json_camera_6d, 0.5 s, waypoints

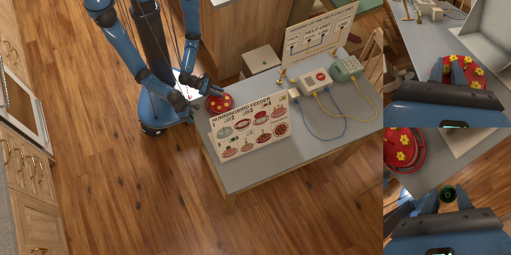R -5 -56 1759, 34 40 85, -5 91 -41, 43. L 167 -198 1864, 92 34 21, -24 89 -38, 23. Base. Camera 1690, -7 -42 -91
{"right": {"position": [-0.005, -0.056, 1.759], "rotation": [0.938, -0.099, -0.331, -0.050, 0.909, -0.414], "gripper": 0.043}, "left": {"position": [0.167, -0.198, 1.864], "rotation": [0.320, -0.301, -0.898, -0.237, 0.893, -0.384], "gripper": 0.023}, "base": [0.000, 0.000, 0.000]}

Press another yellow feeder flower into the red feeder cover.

{"right": {"position": [-0.005, -0.056, 1.759], "rotation": [0.939, -0.099, -0.331, -0.050, 0.909, -0.414], "gripper": 0.033}, "left": {"position": [0.167, -0.193, 1.874], "rotation": [0.321, -0.300, -0.898, -0.237, 0.893, -0.383], "gripper": 0.000}, "base": [0.000, 0.000, 0.000]}
